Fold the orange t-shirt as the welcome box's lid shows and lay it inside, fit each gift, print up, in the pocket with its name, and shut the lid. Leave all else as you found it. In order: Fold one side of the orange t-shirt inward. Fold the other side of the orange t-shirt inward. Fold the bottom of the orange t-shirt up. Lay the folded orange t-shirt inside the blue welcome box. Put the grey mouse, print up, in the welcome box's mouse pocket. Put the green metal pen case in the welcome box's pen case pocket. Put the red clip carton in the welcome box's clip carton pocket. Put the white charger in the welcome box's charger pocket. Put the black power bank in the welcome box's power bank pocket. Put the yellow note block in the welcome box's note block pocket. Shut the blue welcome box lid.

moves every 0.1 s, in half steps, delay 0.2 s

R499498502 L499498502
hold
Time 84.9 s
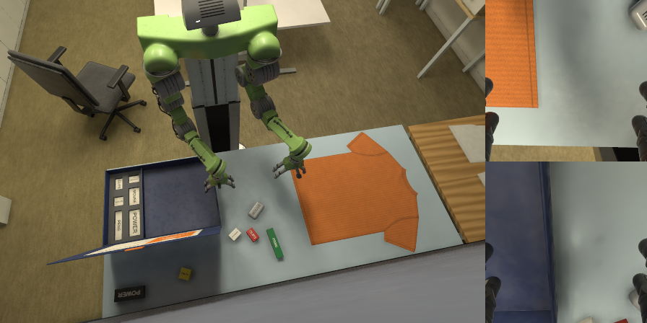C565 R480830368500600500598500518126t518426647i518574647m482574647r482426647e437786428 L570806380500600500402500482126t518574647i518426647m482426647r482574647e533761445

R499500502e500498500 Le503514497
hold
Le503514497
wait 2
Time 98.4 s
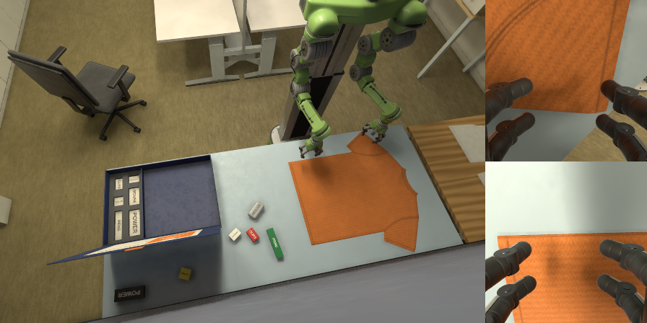C565 R606839422501600500598499518056t518463646i518535646m482535646r482465646e589787497 L708847457500600500429500570056t518537647i518465646m482465646r482535646e680785529

R464522499499500502500t500503500i500496500m500496500r500504500 L500514500500502500500t500499500i500501500m500501500r500499500
R467524499t500496501i500505501m500505501r500495501 L500516500t500503501r500505501
R470526499i500511502m500511502 L500518500500502500500
R473526499 L500516500500504500500
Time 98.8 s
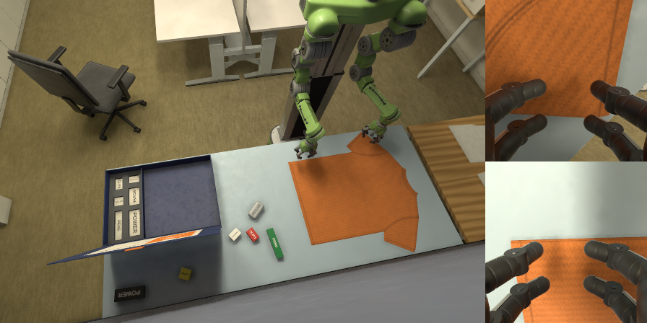C565 R600844422500600500598499518044t518468646i518529646m482529646r482471646e590788498 L708850457500600500430500571047t518533646i518469646m482469646r482531646e680786528

R476528498 L500516500
R479530501 L500516500500502500500i500499500m500499500
R482534501 L500516500500502500500
R486532501 L500514500
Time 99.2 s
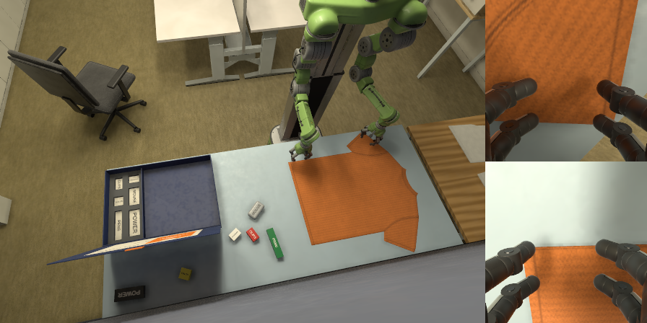C565 R594850422500600500598500518054t518465647i518535647m482535647r482466647e590789498 L708854456500600500431500573053t518535646i518466646m482466646r482535647e681787528

R489530501 L500512500500502500500
R493522502 L499510502
R496516502 L499506502
R497508500
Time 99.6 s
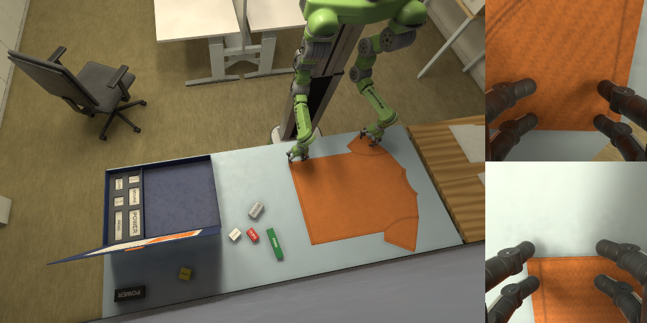C565 R592856422500600500598500518054t518465647i518535647m482535647r482466647e590790498 L708857456500600500432500574053t518535646i518465646m482465646r482535646e681787527

hold
hold
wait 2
R502502501 L500504500
R502506501 L500508500
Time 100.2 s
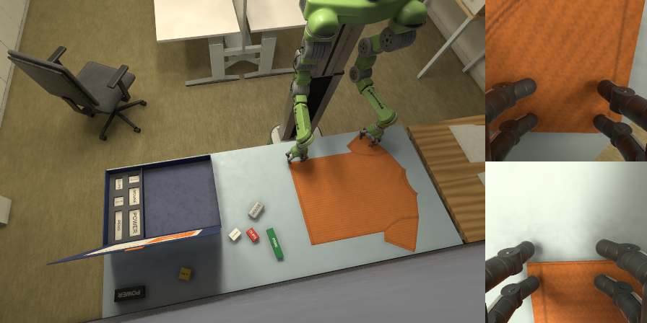C565 R592857422500600500598500518054t518465647i518535647m482535647r482466647e590790498 L708857456500600500432500574053t518535646i518465646m482465646r482535646e681787527

R500508500 L500508503
R499508502 L500506503
hold
L500502500
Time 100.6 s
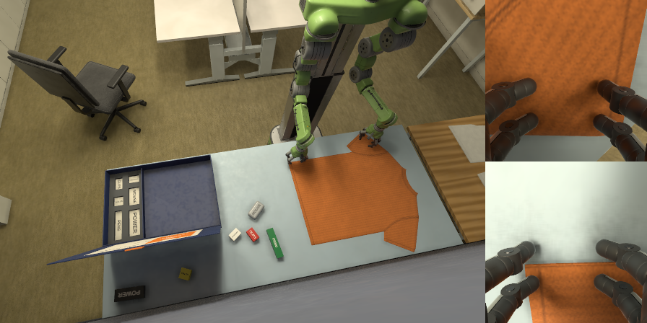C565 R592859421500600500598500518054t518465647i518535647m482535647r482466647e590790498 L708859456500600500432499574053t518535646i518465646m482465646r482535646e681787527

L500500500
hold
R500500500
R500502500 L500502500
R500506500 L500506500
hold
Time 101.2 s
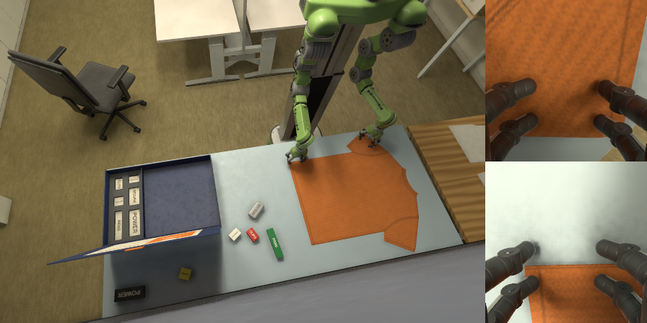C565 R592859422500600500598500518054t518465647i518535647m482535647r482466647e590790498 L708859456500600500432500574053t518535646i518465646m482465646r482535646e681788527

hold
Rr500499500
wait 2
R500502503 L500502503
R500504503 L500504503
Rr500499500 L499504502
hold
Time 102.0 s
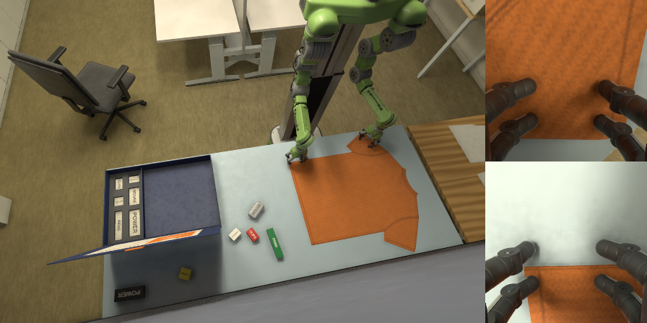C565 R592860421500600500598500518054t518465647i518535647m482535647r482465646e590791498 L708860456500600500432500574053t518535646i518465646m482465646r482535646e681788527

hold
R502504501t500502500i500498500m500499500r500501501 L502502501t500499500i500501500m500501500r500499500
R504504501t500505499i500494499m500494499r500505499 L503502500t500495499i500507499m500507499r500493499
R506502502t500513497i500481496m500482496r500518496 L503502497t500485497i500522495m500522495r500478495
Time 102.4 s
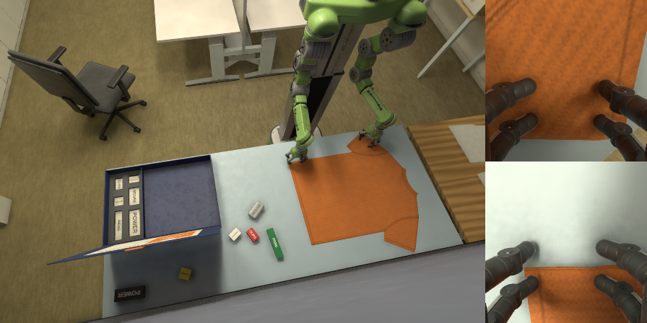C565 R592860421500600500598500518053t518465647i518534647m482534646r482465646e590791498 L708860456500600500432500574053t518535646i518465646m482465646r482535646e681788527

R506502502t500504500i500496500m500496500r500504500 L504502495t500474492i500536487m500536487r500464487
R506502502t500501501i500498501m500498501r500502501 L504502495t500472489i500538483m500538483r500462483
R506500502t500505500i500494500m500494500r500506500 L504500495t500483494i500521492m500521492r500479492
R505500504t500501500i500501500m500501501r500500501 L504498498t500495501i500504502m500508500r500492500
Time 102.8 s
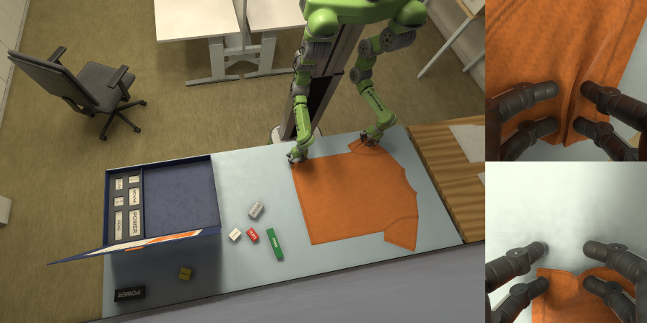C565 R593860422500600500598500518037t518472646i518525646m482525645r482474645e590791498 L709861455500600500432500574000t518511640i518496637m482492639r482508639e681788526

R505502504t500503499i500495499m500497500r500504500 L504498498t500497502i500500503m500505501r500496501
R506502502t500508498i500489497m500489497r500511497 L503500497t500501501i500496503m500500501r500500501
R506502502t500503501i500499501m500499501r500502501 L504500495t500506502i500489504m500493503r500507503
R506500502t500504499i500495499m500494499r500506499 L504500495t500510503i500485505m500488504r500512504
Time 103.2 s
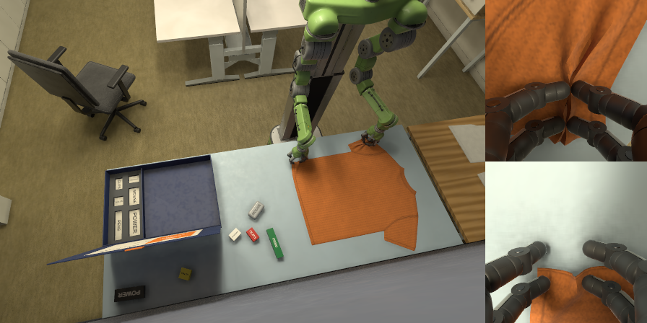C565 R594860422500600500598500518025t518478645i518519645m482520645r482479645e590791499 L710860455500600500432500574001t518511643i518494641m482492642r482509642e681788525

R506500502t500498501i500503502m500503502r500497502 L505500497t500506503i500489504m500490504r500509504
R506500502t500501500i500499500m500500501r500500501 L504500498
R504500501t500507499i500491498m500492498r500509498 L503502497t500498500i500503500m500504500r500497500
R506502502t500503501i500499501m500500501r500502501 L503502497t500491497i500515495m500515495r500485495
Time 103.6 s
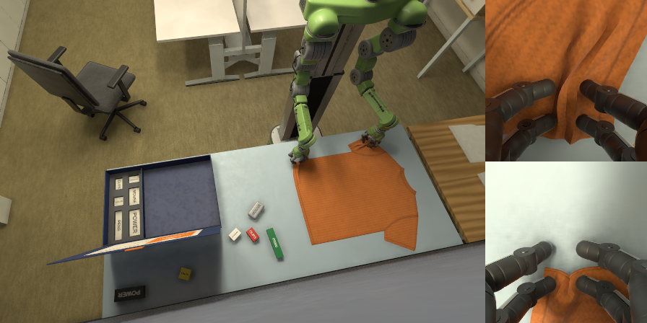C565 R595860422500600500598500518022t518480646i518518646m482517645r482481645e590791499 L711860454500600500432500574021t518519646i518482646m482482646r482518646e682788524

Rt500503499i500495499m500495499r500505499 L503502497t500483493i500525489m500526489r500474489
R506500502t500511496i500484494m500484494r500516494 L505500497t500476488i500533481m500533480r500467480
R506500502t500503501i500499501m500499502r500501502 L505500497t500480490i500526485m500529483r500471483
R506500502r500498503 L504500495t500481491i500525485
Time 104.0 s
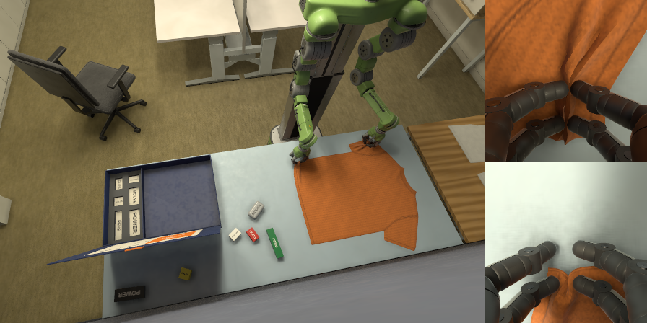C565 R596860422500600500598500518006t518487644i518509644m482510644r482489644e590791499 L711861453500600500432499574000t518510643i518494642m482492643r482509643e682789523

R504500501t500499501i500500501m500497500r500503500 L503500497t500480489i500528483m500530481r500469481
R504502501t500511496i500483493m500483493r500517493 L503500497t500478488i500530481m500532479r500467479
R504502501t500501500i500500501m500500501r500500501
Rt500505498i500494497m500490496r500510496 Li500530480m500533478
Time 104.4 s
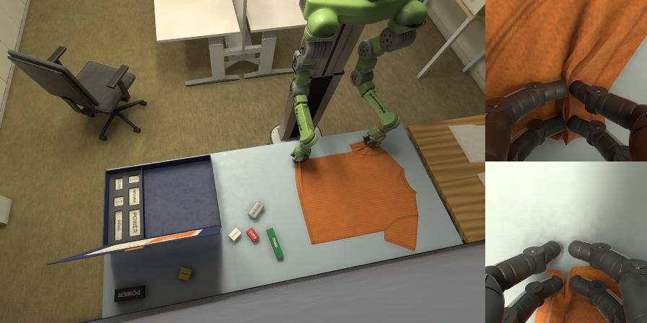C565 R597860423500600500598500518000t518491645i518505644m482509645r482491645e590791499 L712860452500600500432500574000t518510643i518494642m482492643r482509643e682789522

Rt500498501i500506502m500503501r500497501 L502500501t500477487r500466478
Rt500502499i500496499m500494498r500506498
Rt500499501i500503502m500502501r500498501
Rt500502501i500499502m500502501
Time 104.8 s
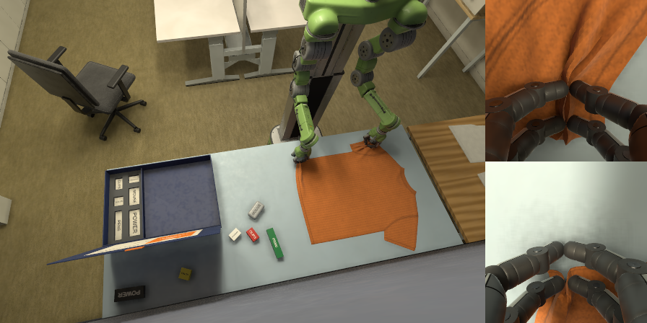C565 R598860423500600500598500518000t518491645i518506645m482509646r482490645e590791499 L712860452500600500432500574000t518510644i518494643m482492643r482508644e682789522

Ri500499502r500498501
Rt500503501i500497501r500498501
Rt500504500i500495500
Rt500505500i500494500
Rt500506499i500494499
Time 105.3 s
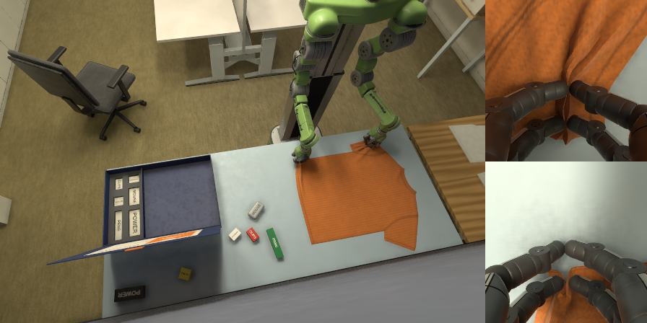C565 R598860422500600500598500518000t518492647i518506647m482510646r482490646e590791499 L712860452500600500432500574000t518510644i518494643m482492643r482508644e682789522

Ri500495498m500499500r500501500
Rt500515492i500479488m500483492r500517492
Rt500525485i500465477m500469482r500531482
Rt500531479i500457466m500462473r500538474
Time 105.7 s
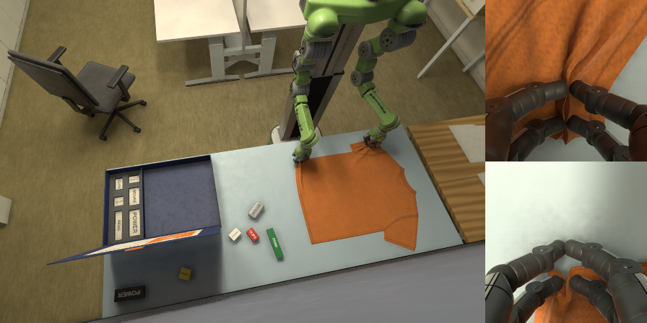C565 R598860423500600500598500518000t518494648i518505648m482508646r482491645e590791499 L712860452500600500432500574000t518510644i518494643m482492643r482508644e682789522

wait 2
R498490499t500529480 L500482497500502500500
R498478496 L501464493500504500500
R499474494 L502460488498506499500i500531480
R501478493 L502468488500506500500
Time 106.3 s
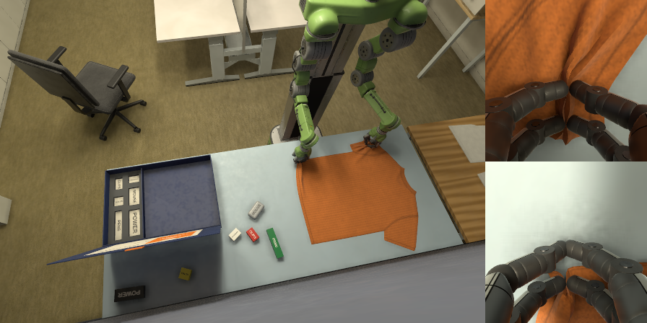C565 R598859422500600500598500518000t518496647i518505647m482508645r482492645e590790499 L712858451500600500433500574000t518510644i518494643m482492643r482508644e683788522

R501482493 L503472487500506500500
R500480490 L504472485500508500500
R502480488 L504470483500510500500
R503478487 L504468480500510500500
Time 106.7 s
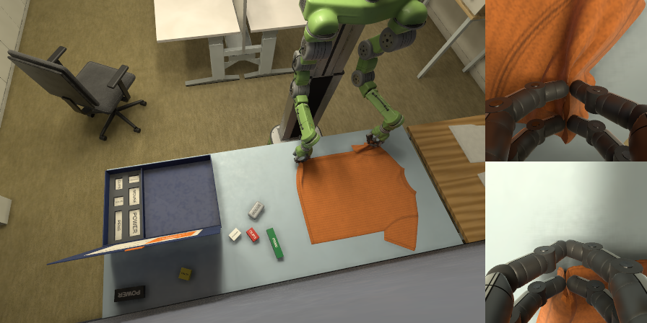C565 R598855421500600500598500518000t518496646i518505647m482508645r482492645e590790497 L713851449500600500436500577000t518510644i518494643m482492643r482508644e684788520

R503478484 L505466475500512500500
R502476481 L505464471500516500500
R505474478 L505462465500518500500
R505474475 L506460461500520500500
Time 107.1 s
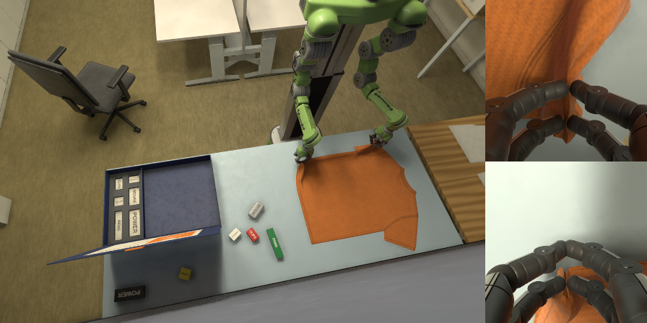C565 R598850417500600500598500518000t518496646i518505647m482508645r482492645e590789493 L714845444500600500443500582000t518510644i518494643m482492643r482508644e686787515

R505472471 L507460457502522501500
R504474473 L508460455500522500500
R502482481 L505474471500516500500
hold
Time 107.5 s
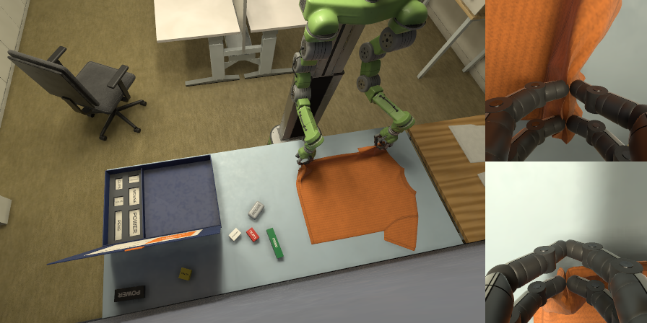C565 R600845412500600500598500518000t518496646i518505647m482508645r482492645e591788487 L715837435500600500456500590000t519510644i518494643m482492643r482508644e689785505

hold
hold
hold
hold
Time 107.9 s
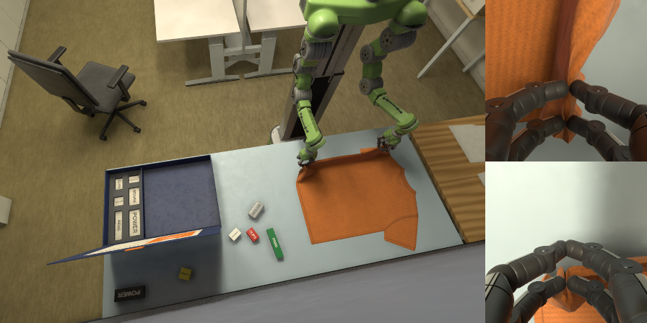C565 R600843410500600500598500518000t518496646i518505647m482508645r482492645e591788486 L716834433500600500461500592000t519510644i518494643m482492643r482508644e690785504

R499500502
hold
hold
L499498504
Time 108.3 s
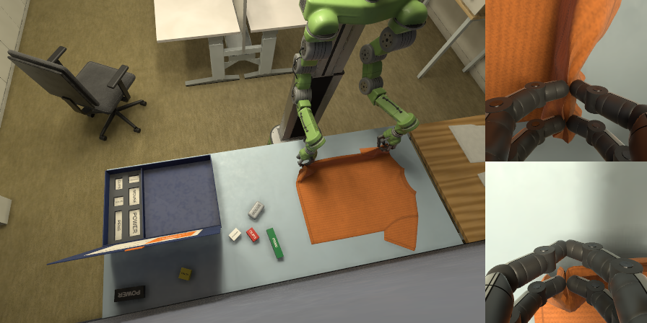C565 R600843410500600500598500518000t518496646i518505647m482508645r482492645e591788487 L716835432500600500460500592000t519510644i518494643m482492643r482508644e690785504

hold
hold
hold
hold
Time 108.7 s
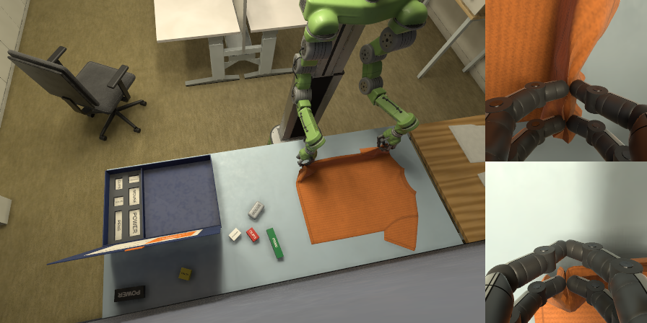C565 R600843410500600500598500518000t518496646i518505647m482508645r482492645e591788487 L716834433500600500460500592000t519510644i518494643m482492643r482508644e690785504

hold
R503490487 L503486477500512500500
R505482471 L508472452500524500500
R507480459 L512470438500532500500e522494435
R507484457 L512480435499532502500
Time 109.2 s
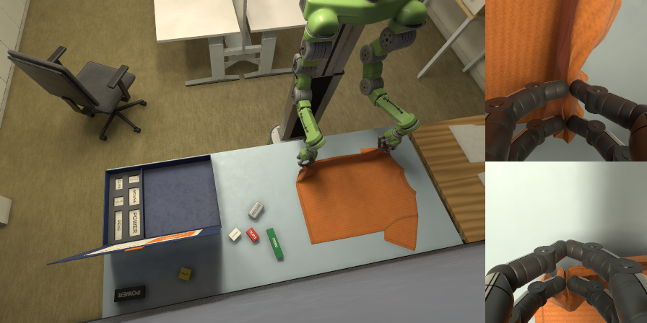C565 R600842408500600500598500518000t518496646i518505647m482508645r482492645e591788483 L716832428500600500468500595000t519510644i518494643m482492643r482508644e691784499

R506494458 L512494435499532502500
R507502459 L510504436498532499500
R506510464 L509516441498532499500
R506514464 L510522444498532499500
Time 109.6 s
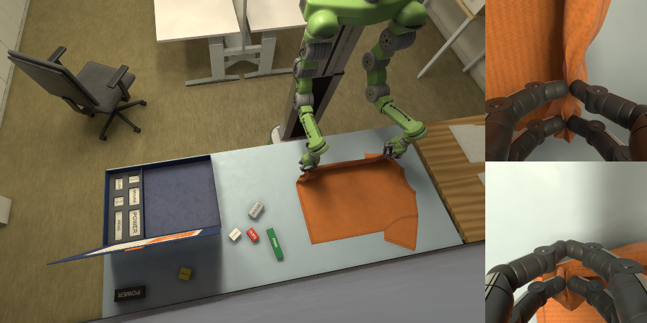C565 R602841398500600501598500518000t518496646i518505647m482508645r482492645e593787474 L719830414500600501491499600000t519510644i518494643m482492643r482508644e695783486

R505518465 L510530446497530500500
R504520467 L507534449497526500500
R504520470 L508536455498524499500
R505522475 L507534459498522499500
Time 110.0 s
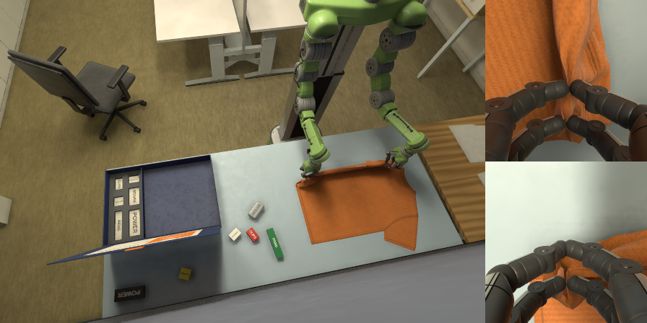C565 R603844391500600501598500518000t518496646i518505647m482508645r482492645e594787467 L721837402499600501512500599000t519510644i518494643m482492643r482508644e698782475

R504520480 L505534465498518499500
R502520481 L504532470497516500500
R503518484 L505532475497514500500
R503518487 L504530480498512499500
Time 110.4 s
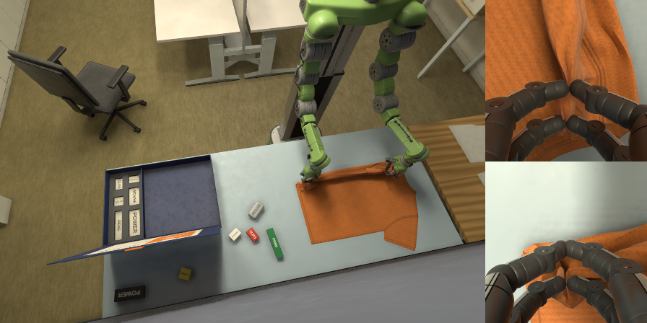C565 R604849385500600501598500518000t518496646i518505647m482508645r482492645e594786462 L722844394499600501526499597000t519510644i518494643m482492643r482508644e700780468

R502516488 L503528484498510499500
R500516490 L503524484498508499500
R499516492 L503524487498508499500
R501516496 L500524490
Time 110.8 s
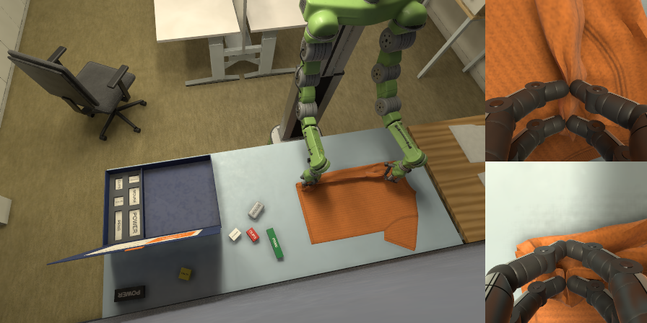C565 R604853382500600500598500518000t518496646i518505647m482508645r482492645e595786459 L723850390500600501533500594000t519510644i518494643m482492643r482508644e701778463

R501518496 L501532493499506502500
R500522497 L501534493
R500516497 L500524497498504499500
L500508500498502499500
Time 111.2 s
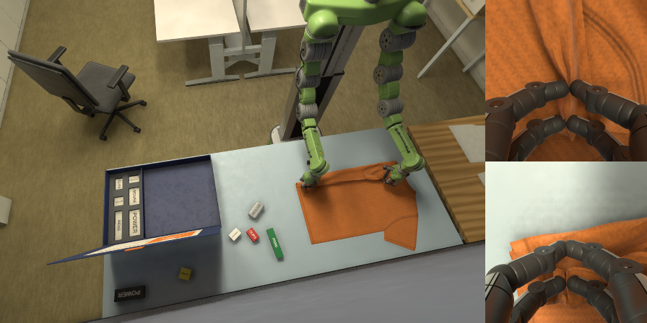C565 R605857381500600500598500518000t518496646i518505647m482508645r482492645e595786457 L724857387499600500537500593000t519510644i518494643m482492643r482508644e703777460

hold
hold
hold
Rt500528481i500458468m500464475r500536475 Li500530480m500533479r500467479
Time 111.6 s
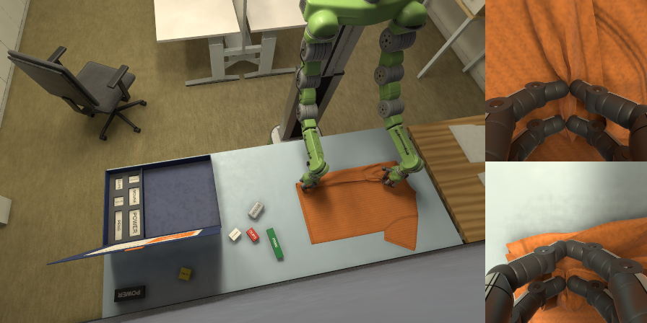C565 R605858381500600500598500518000t518496646i518505647m482508645r482492645e595786457 L724858387500600500537500593000t519510644i518494643m482492643r482508644e703777459

Rt500520488i500469479m500472484r500528484 Lt499478488i500529481m500532480r500468480
Rt500505496i500490493m500490496r500510496 Lt499479489i500528483m500531481r500469481
Rt500494500i500504499m500502501r500499501 Lr500470481
Rt500494500i500506499m500503501r500497501 Li500527484m500530482r500470482
Rt500494500i500505500m500503501 Lt500480490i500526484m500529483r500471483
Rt500494501i500505501m500504501r500496501 Lt500483492i500522488m500525486r500475486
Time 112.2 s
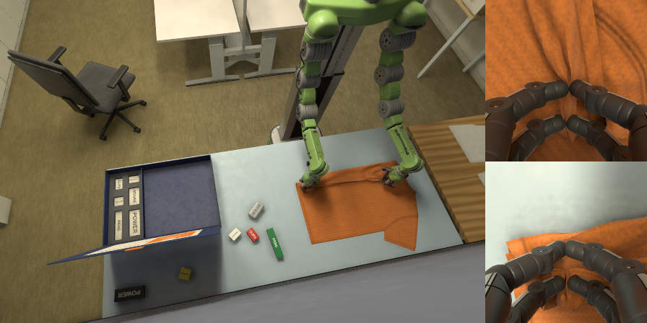C565 R605858381500600500598500518000t518492646i518507646m482509646r482491646e595786457 L724858387500600500537500593000t519510644i518494643m482492644r482508644e703777459

Ri500504500m500504500 Lt500488495i500516492m500519491r500481491
Rt500497500i500505500m500506500r500496500 Lt499490496i500513494m500516493r500484493
Rt500497500i500505500m500506500r500496500 Lt499494498i500507497m500509496r500490496
Rt500498500m500506500 Lt500501500i500497501m500499500r500501500
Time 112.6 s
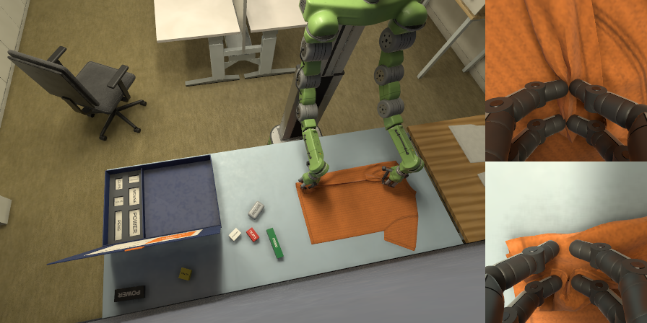C565 R605858381500600500598500518010t518486647i518512646m482513647r482487647e595786457 L724858387500600500537500593000t519510645i518494643m482492644r482509645e703777459

Lt500506502i500491503m500492502r500507502
Lt500507502i500490503m500491502r500508502
Rm500501500 Lt500505501i500491502m500491502r500507502
Li500496501m500496501r500503501
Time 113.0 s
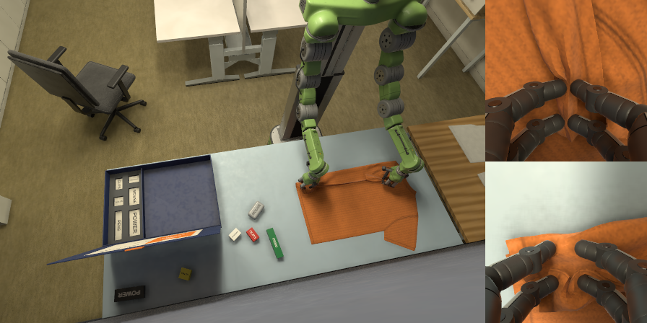C565 R605858381500600500598500518016t518484647i518516646m482519646r482484647e595786457 L724858387500600500537500593009t519513646i518489645m482488646r482512646e703777459

Rm500499500 Li500499500m500499500
Rt500497500i500503500m500502501r500497500 Lt500503500i500498500m500498500r500504500
hold
Lt500502500r500504500
Rm500501500 Lr500503500
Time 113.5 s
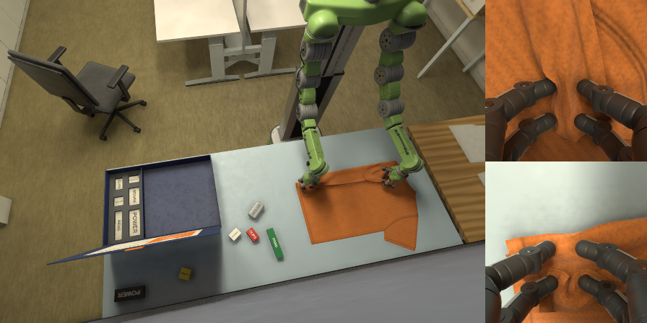C565 R605858381500600500598500518019t518482647i518517646m482519647r482483646e595786457 L724858387500600500537500593019t519518646i518482647m482482647r482517647e703777459

R500498503t500497500i500503500m500503500r500496500 Lt500503500i500497500m500497500r500505500
R500494503 L500494503r500505500
R499488502i500503500m500504500 L500488503t500503500i500497500m500497500r500505500
R499482502t500497500i500504500m500504500r500496500 L500480503t500504500i500496500m500496500r500504500
